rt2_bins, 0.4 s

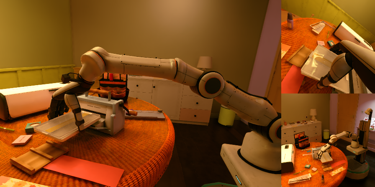R 901 185 91, 2 5 -100, 97 -24 1, 136, tips 21 -17 174, 30 152 175, 6 149 177, -18 150 172, -40 145 147. Base. Camera 517 655 363, 17 -96 -24, -98 -19 5

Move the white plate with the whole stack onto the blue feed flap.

0 128 127 129 128 128 128 9 128 128 128 128 128 128 128 128 128 128 128 128 128 128 128 128 128 128
